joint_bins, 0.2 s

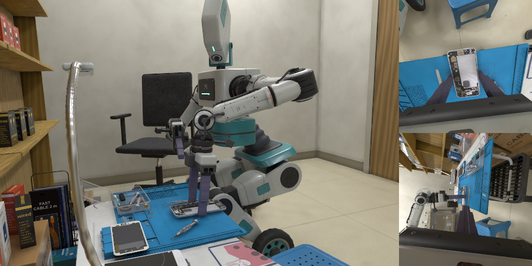R joints 33 20 -68 120 -140 41 -89, 329 187 108, 18 92 -35, -7 -34 -94, 0. L joints 31 94 -48 111 85 -66 20, 367 480 20, 12 0 -99, -2 100 0, 77. Torso joints 20. Camera 631 1286 373, -32 -93 -16, -94 33 -3

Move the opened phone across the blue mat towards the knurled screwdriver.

128 128 128 128 128 128 128 0 127 127 127 128 126 129 129 133 128
